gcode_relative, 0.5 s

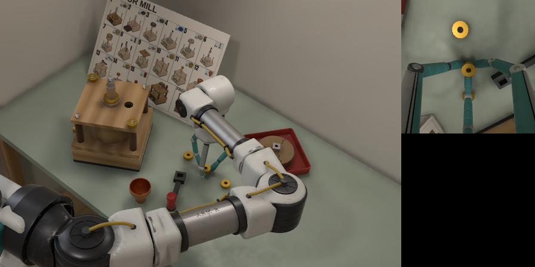R 608 -161 22, 0 0 -100, -67 74 0, 22, tips 0 -16 198, 15 9 199, -16 9 199. Camera -316 -581 1272, 61 29 -74, 50 -86 7

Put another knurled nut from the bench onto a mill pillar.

G91 G1 X-10.3 Y21.2 Z117.1 A0.2 B-0.1 C28.1 S7.6
